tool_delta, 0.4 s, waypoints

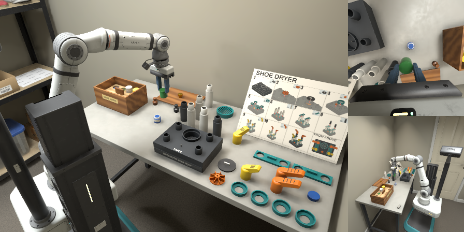R -75 569 1095, 1 100 0, -74 1 67, 37. Base. Camera 752, -2 55 83, 100 4 0

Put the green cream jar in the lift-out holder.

R495668508499500521488 B500500500
